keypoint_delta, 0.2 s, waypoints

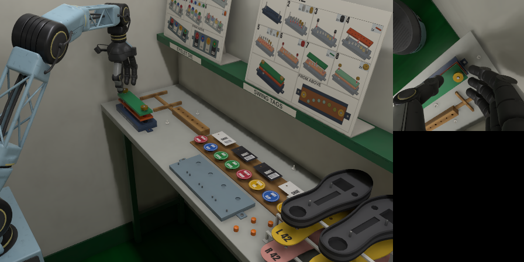R -302 661 1517, 1 100 0, 17 0 99, 54, tips 0 -46 176, 30 30 178, 0 32 178, -30 30 178. Base. Camera 783, 0 51 86, 100 1 0

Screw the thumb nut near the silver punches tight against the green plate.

R500500500526500515472500485t500512500i500498500m500498500r500498500 B500500500
